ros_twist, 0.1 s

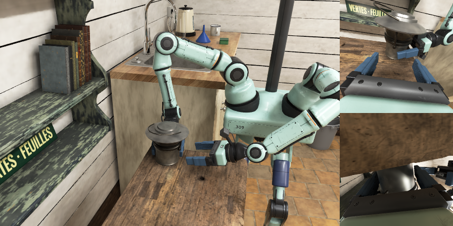R 304 -371 785, 95 17 -26, -17 98 0, 94. L 317 -264 805, -12 -96 -26, -99 12 0, 94. Camera 1204 -115 1401, -87 -24 -44, -27 96 1

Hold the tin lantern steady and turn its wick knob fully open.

right_twist: {linear: {x: -0.094, y: -0.023, z: 0.008}, angular: {x: -0.02, y: -0.17, z: 0.26}}
right_gripper: {position: 0.094}
left_twist: {linear: {x: -0.006, y: -0.050, z: -0.020}, angular: {x: 0.00, y: 0.00, z: 0.00}}
left_gripper: {position: 0.094}
